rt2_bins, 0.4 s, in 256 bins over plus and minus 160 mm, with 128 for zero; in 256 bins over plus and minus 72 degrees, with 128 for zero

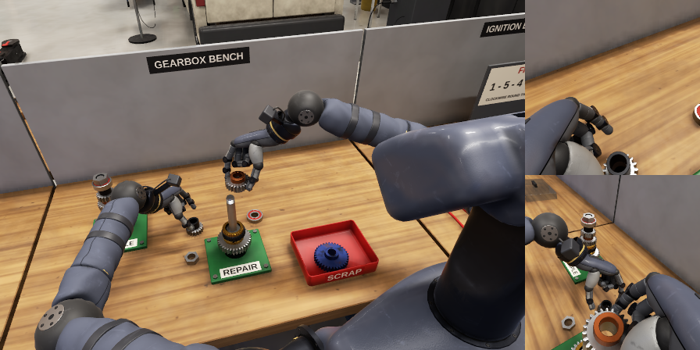R 561 81 1069, -24 40 -89, 86 51 0, 32, tips 15 14 124, 15 79 125, 6 45 63, -10 43 56, -22 42 51. L 673 189 897, -14 -45 -88, -96 29 0, 46, tips 15 -5 124, 15 -88 125, 7 -44 74, -10 -40 66, -22 -39 60. Camera -64 255 1572, 75 -28 -61, -37 -93 -2

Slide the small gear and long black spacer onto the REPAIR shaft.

0 124 143 124 128 128 128 209 128 128 128 128 128 128 128 128 128 128 128 128 128 128 128 128 128 128 128 128 128 132 128 128 128 128 128 128 128 128 128 128 128 128 128 128 128
